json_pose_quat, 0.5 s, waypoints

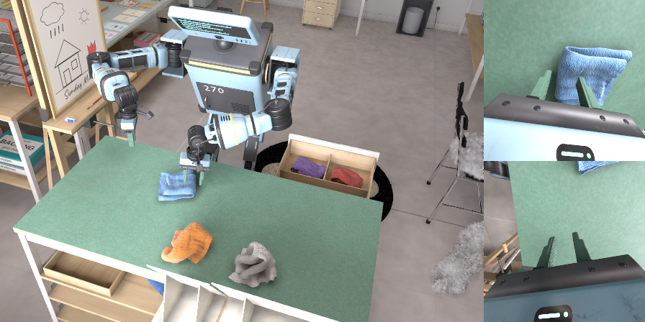R 508 -256 941, -1 0 -100, 94 35 -1, 31. L 559 19 850, 4 -10 -99, 31 -95 11, 49. Base. Camera 1787 541 2019, -75 -20 -63, -29 96 4
{"right": {"position": [0.508, -0.256, 0.941], "rotation": [0.002, -0.569, -0.823, 0.003], "gripper": 0.031}, "left": {"position": [0.559, 0.019, 0.850], "rotation": [0.051, 0.986, 0.156, 0.014], "gripper": 0.049}, "base": [0.000, 0.000, 0.000]}

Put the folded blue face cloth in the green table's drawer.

{"left": {"position": [0.559, 0.019, 0.827], "rotation": [0.050, 0.986, 0.156, 0.009]}}
